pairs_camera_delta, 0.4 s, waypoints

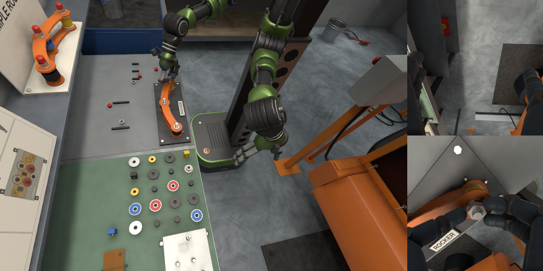R -158 -258 888, -10 48 87, 45 -76 47, 18, tips 0 -18 128, 12 18 129, -12 17 129. L 183 79 655, -13 59 79, 98 -3 19, 126, tips 0 75 145, 12 -74 147, -12 -74 147. Base. Camera 702, 12 -52 -84

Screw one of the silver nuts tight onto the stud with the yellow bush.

R: position x=+0 y=+0 z=+2 rotation rx=-0.3 ry=+0.1 rz=+0.8 grip=+4 thumb thumb_x=+0 thumb_y=-1 thumb_z=+1 index index_x=+0 index_y=+1 index_z=+1 middle middle_x=+0 middle_y=+2 middle_z=+1 | L: position x=+0 y=+0 z=+0 rotation rx=-0.1 ry=-0.2 rz=+0.5 | base forward=+0 left=+0 turn_left=+0.0
